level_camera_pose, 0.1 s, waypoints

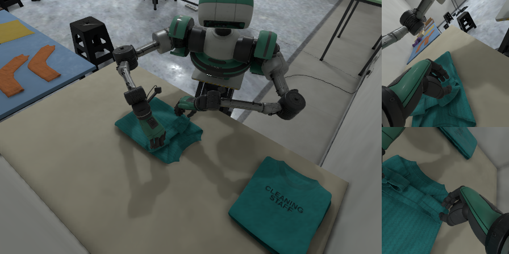R -113 778 607, -16 98 11, 77 20 -61, 17, tips 15 31 124, 21 63 126, 4 63 125, -13 62 122, -27 65 109. L 14 778 765, -15 98 12, 77 19 -61, 18, tips 15 -31 124, 21 -64 125, 4 -64 125, -13 -62 122, -28 -65 109. Base. Camera 852, 3 75 66, 100 -5 0
R472695402484598511577520439017t500500500i500500500m500500500r500500500l500500500 L503694441485598512577519439018t500500500i500500500m500500500r500500500l500500500 B500500500

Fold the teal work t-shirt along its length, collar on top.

R470694403486599510577517439014t500501500i500498500m500498500 L502694443487599510577516439015t500499500i500503500m500502500l501501500
